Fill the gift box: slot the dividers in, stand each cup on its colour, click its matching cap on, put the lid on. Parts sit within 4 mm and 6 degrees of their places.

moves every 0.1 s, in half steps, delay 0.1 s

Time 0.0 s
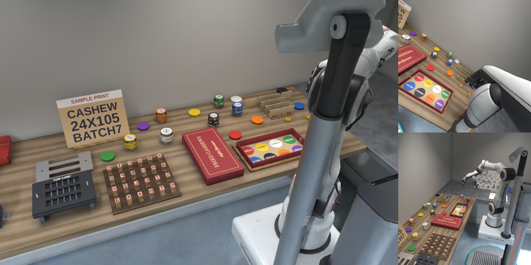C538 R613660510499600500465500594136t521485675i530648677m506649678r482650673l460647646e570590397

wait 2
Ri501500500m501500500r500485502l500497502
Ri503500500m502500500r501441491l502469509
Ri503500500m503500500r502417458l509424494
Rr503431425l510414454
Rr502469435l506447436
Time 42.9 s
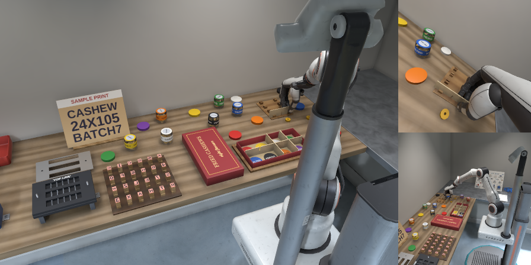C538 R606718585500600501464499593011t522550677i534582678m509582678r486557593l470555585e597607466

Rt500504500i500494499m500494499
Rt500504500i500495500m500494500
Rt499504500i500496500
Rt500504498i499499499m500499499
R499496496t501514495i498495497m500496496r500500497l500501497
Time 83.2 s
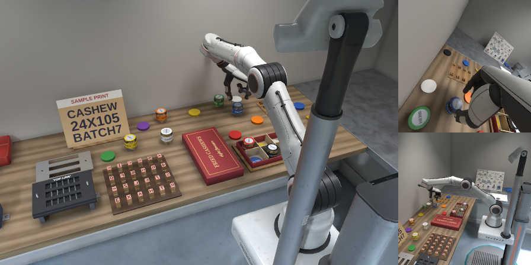C538 R546703584500600500599500511034t521528676i522604678m509562605r486557593l470556584e553627481

hold
R499498498
hold
R500500500
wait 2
R501510497t500497500i499503500
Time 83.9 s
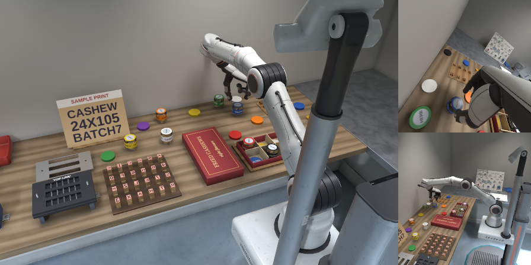C538 R545704584500600500599500511034t521528676i522604678m509562605r486557593l470556584e553627481

R501522497503500501500
R501532497i500503500
R501534497i500501500
R501532497
R501522497
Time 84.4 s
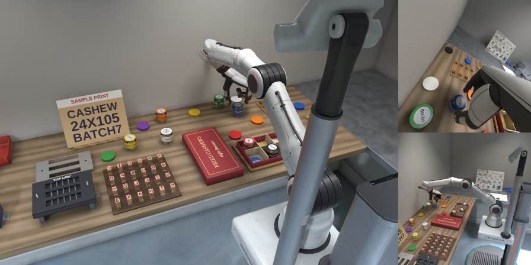C538 R545710584500600501599500511038t521526676i521608678m509562605r486557593l470556584e553627481

R501510497
hold
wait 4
R504496499
hold
hold
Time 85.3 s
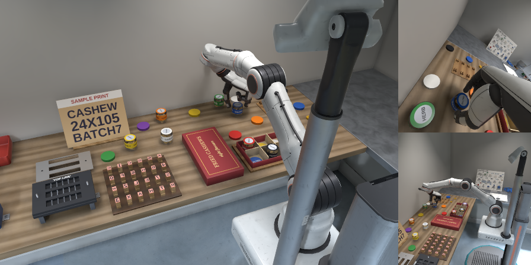C538 R546714584500600501599500511038t521526676i521608678m509562605r486557593l470556584e553628481

hold
Rt500505500i500495500
hold
Rt500505500i500494500
Rt500504500i500494500
Rt500504500i500494500
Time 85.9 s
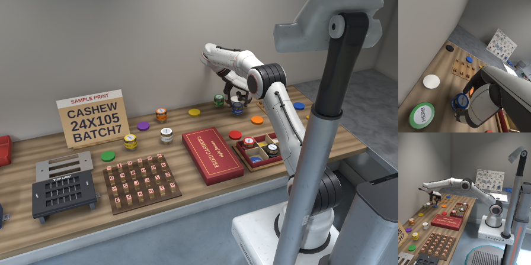C538 R546714584500600501599500511030t521531676i521602678m509562605r486557593l470556584e553628481

Rt500504500i500494500
Rt500501500i500497499
R501494497t501505499i501494498m500500497r500500498l500500498
R502470493500502500500t501509498i501490498m500499495r500500496l501500496
R503444484500506500500t501510498r500500496l501501496
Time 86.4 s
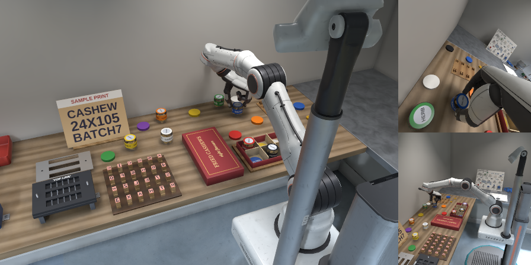C538 R546713584500600500599500511027t521532677i522599678m509562604r486557592l470556583e553628481

R507430455500512500500t501510498m500500495r500500496l501501496
R512436428500520500500i501490498m500500495r500501496l501501497
R516454407500524500500r500501496l501501497
R517476394497528499500m500500496r500501496l500501497
R519488389497530499500m500500496r500501496l500501497
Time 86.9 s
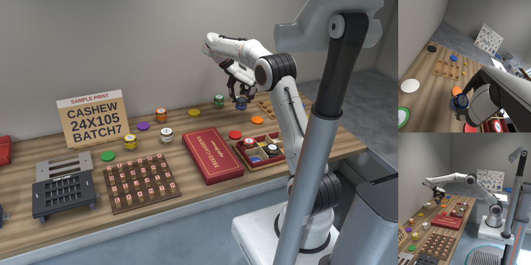C538 R548698567499600502600501494026t521533676i522598678m509561596r486558586l470557577e556614471

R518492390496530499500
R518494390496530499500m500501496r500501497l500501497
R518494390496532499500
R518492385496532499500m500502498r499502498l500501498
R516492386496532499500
